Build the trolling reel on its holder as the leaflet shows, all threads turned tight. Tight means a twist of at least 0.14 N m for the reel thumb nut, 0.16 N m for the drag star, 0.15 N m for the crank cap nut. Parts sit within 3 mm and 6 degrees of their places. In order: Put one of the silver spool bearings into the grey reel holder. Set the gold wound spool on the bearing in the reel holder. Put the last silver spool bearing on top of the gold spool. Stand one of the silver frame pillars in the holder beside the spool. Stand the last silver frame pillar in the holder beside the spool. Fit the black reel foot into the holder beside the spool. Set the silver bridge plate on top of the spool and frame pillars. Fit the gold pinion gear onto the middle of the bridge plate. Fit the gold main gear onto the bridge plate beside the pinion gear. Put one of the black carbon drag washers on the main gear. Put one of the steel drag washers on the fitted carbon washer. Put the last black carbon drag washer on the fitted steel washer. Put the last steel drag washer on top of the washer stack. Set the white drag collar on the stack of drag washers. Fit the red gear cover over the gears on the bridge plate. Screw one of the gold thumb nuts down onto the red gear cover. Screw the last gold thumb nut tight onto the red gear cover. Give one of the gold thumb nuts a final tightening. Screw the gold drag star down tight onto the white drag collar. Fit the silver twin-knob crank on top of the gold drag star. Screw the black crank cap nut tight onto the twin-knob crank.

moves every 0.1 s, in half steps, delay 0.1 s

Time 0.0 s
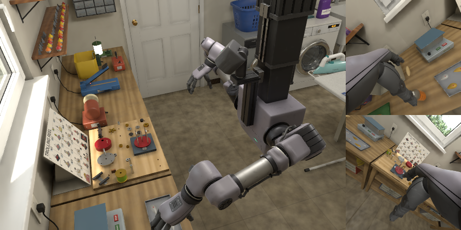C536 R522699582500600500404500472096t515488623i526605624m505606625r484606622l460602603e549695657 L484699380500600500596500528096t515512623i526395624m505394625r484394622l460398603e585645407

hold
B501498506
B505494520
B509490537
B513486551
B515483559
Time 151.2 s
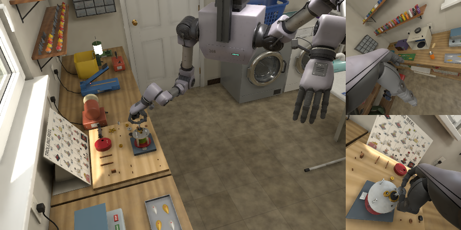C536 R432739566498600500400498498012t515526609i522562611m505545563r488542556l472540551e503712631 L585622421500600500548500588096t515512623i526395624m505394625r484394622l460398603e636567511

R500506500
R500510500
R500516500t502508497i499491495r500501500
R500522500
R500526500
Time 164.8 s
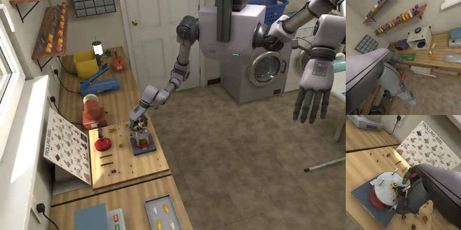C536 R432749566498600499414498448022t515521609i523571610m505543574r489540566l473538559e496707648 L585622421500600500548500588096t515512623i526395624m505394625r484394622l460398603e636567511

R495454507500504500500
R490452513500508500500
R478480533500520500500
R468520550500530500500
R461544561500536500500
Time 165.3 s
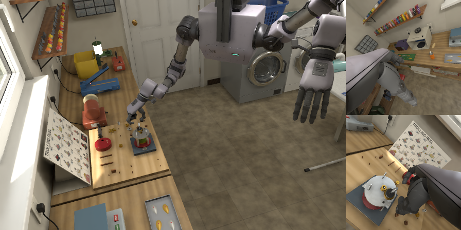C536 R428741571498600499409498458022t515521609i523571610m505543574r489540566l473538559e490704653 L585622421500600500548500588096t515512623i526395624m505394625r484394622l460398603e637567511

R459548559500536500500
R459552559500536500500
R461556559500536500500
R461560561500536500500
R461562559502534502500
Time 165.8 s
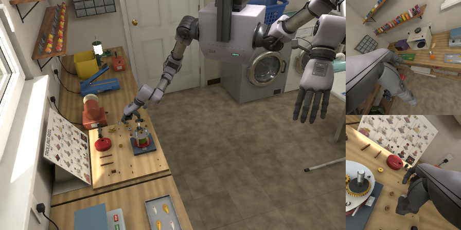C536 R417755587498600499400498491022t515521609i523571610m505543574r489540566l473538559e485699661 L585622421500600500548500588096t515512623i526395624m505394625r484394622l460398603e637567511

R466560552502532502500
R475552539500526500500
R481542528500518500500
R490532517500510500500
R497518506
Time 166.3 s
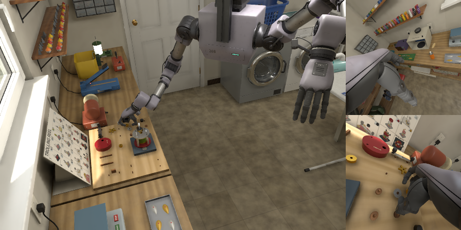C536 R409769599498600500401498514022t515521609i523571610m505543574r489540566l473538559e483699659 L585622421500600500548500588096t515512623i526395624m505394625r484394622l460398603e637567511

hold
hold
hold
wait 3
R500510498
R498520496
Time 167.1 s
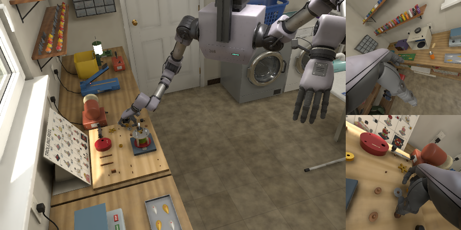C536 R409770599498600500401498515022t515521609i523571610m505543574r489540566l473538559e484700658 L585622421500600500548500588096t515512623i526395624m505394625r484394622l460398603e636567511

R500522498
R500518500
R500512500
hold
hold
